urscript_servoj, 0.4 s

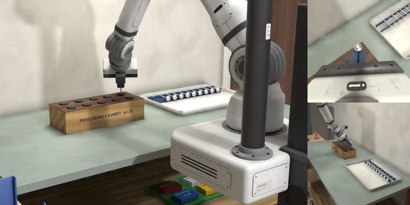R joints -16 33 118 -98 32 138, 639 42 114, 60 -38 -71, -53 -85 0, 2. Torso joints 574. Base. Camera -813 948 506, 78 -56 -26, -58 -81 0
servoj([-0.2760, 0.5822, 2.0583, -1.7145, 0.5617, 2.4063])
rq_move(250)
set_torso([0.574])
set_base([0.000, 0.000, 0.0000])

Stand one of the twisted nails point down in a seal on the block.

servoj([-0.2645, 0.5809, 2.0624, -1.7305, 0.5566, 2.4133])
rq_move(255)
